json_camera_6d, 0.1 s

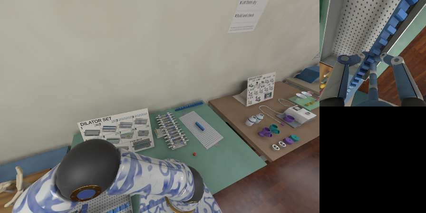R -335 510 443, 2 64 77, 36 71 -61, 12, tips 0 -19 147, 8 7 143, -9 7 143. Base. Camera 768, 0 -72 -70
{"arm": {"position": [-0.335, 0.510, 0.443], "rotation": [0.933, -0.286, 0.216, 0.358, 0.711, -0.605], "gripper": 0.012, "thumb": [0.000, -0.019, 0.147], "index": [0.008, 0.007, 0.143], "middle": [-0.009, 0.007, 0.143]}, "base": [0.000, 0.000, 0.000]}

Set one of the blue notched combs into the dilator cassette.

{"arm": {"position": [-0.336, 0.511, 0.445], "rotation": [0.931, -0.296, 0.214, 0.364, 0.692, -0.624], "gripper": 0.000, "thumb": [0.000, -0.002, 0.138], "index": [0.003, -0.005, 0.137], "middle": [-0.005, -0.003, 0.139]}, "base": [0.000, 0.000, 0.000]}
